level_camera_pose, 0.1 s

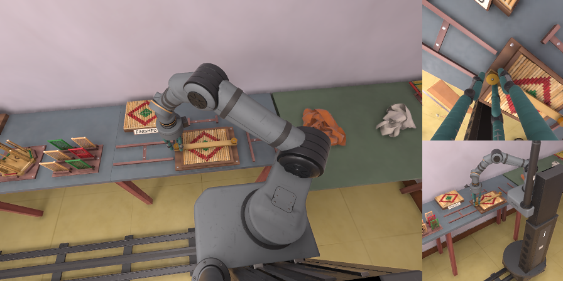R -162 805 419, 0 100 0, 12 0 99, 38. Base. Head -6 61. Camera 860, 0 87 49, 100 0 0
R460701355500600500512500599038 B500500500 E500500

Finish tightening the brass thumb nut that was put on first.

hold
